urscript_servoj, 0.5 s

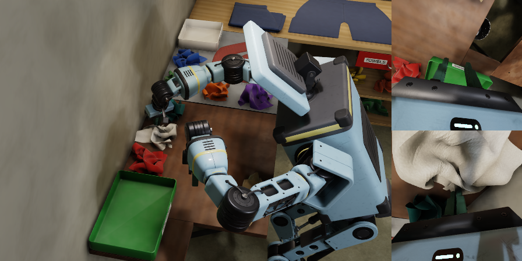R joints 117 14 -95 52 -105 82 -92, 697 -179 18, 18 -19 -96, 74 67 0, 2. L joints 141 53 -98 117 -76 92 -106, 450 238 170, 1 0 -100, -18 98 0, 39. Torso joints 354. Base. Camera 260 1348 1387, 13 -74 -67, -98 -20 3
servoj([2.0347, 0.2456, -1.6608, 0.9122, -1.8312, 1.4256, -1.5978]) # right
rq_move(250) # right
servoj([2.4657, 0.9194, -1.7090, 2.0387, -1.3194, 1.6070, -1.8547]) # left
rq_move(164) # left
set_torso([0.354])
set_base([0.000, 0.000, 0.0000])

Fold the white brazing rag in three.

servoj([2.1461, 0.2943, -1.6167, 1.0318, -1.7830, 1.5459, -1.5360]) # right
rq_move(255) # right
